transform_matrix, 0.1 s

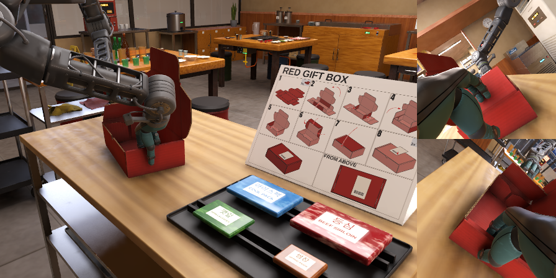R 221 -361 862, 8 0 -100, -25 97 -2, 5, tips 17 38 124, 22 58 123, 6 58 122, -10 44 54. L 156 -78 912, 16 -58 -80, -19 77 -61, 55, tips 15 -12 124, 24 -81 126, 6 -82 126, -10 -40 66. Base. Camera 156 -1242 1262, 23 90 -37, 97 -25 -1
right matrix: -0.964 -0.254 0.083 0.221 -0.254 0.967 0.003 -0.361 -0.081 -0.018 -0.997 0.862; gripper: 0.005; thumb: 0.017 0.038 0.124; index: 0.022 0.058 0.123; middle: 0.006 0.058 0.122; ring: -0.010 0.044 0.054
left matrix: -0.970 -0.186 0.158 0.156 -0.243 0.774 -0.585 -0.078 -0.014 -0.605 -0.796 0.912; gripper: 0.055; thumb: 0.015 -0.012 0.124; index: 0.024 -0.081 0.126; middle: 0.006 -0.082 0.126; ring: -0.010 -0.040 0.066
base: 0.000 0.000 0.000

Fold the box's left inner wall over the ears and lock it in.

right matrix: -0.967 -0.245 0.063 0.220 -0.245 0.970 0.011 -0.358 -0.064 -0.005 -0.998 0.853; gripper: 0.000; thumb: 0.017 0.058 0.116; index: 0.022 0.056 0.123; middle: 0.006 0.057 0.122; ring: -0.010 0.043 0.056
left matrix: -0.970 -0.187 0.157 0.165 -0.244 0.781 -0.576 -0.112 -0.015 -0.596 -0.802 0.909; thumb: 0.015 -0.011 0.124
